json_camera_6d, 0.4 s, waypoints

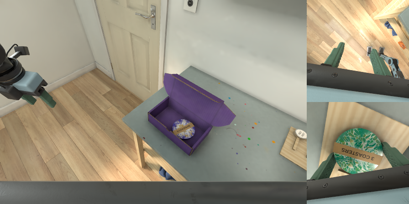R 753 272 545, 12 61 78, -16 79 -59, 103. L -357 -1 483, 0 54 84, 99 14 -9, 60. Base. Head 0 50. Camera 615, 0 -64 -76
{"right": {"position": [0.753, 0.272, 0.545], "rotation": [0.981, 0.055, -0.188, -0.158, 0.791, -0.591], "gripper": 0.103}, "left": {"position": [-0.357, -0.001, 0.483], "rotation": [0.164, -0.828, 0.536, 0.986, 0.139, -0.088], "gripper": 0.060}, "base": [0.000, 0.000, 0.000], "head": [0.001, 0.870]}

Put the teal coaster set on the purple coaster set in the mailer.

{"right": {"position": [0.753, 0.265, 0.537], "rotation": [0.980, 0.055, -0.189, -0.158, 0.791, -0.591], "gripper": 0.097}, "left": {"position": [-0.357, -0.001, 0.483], "rotation": [0.164, -0.828, 0.536, 0.986, 0.139, -0.088], "gripper": 0.060}, "base": [0.000, 0.000, 0.000], "head": [0.001, 0.870]}
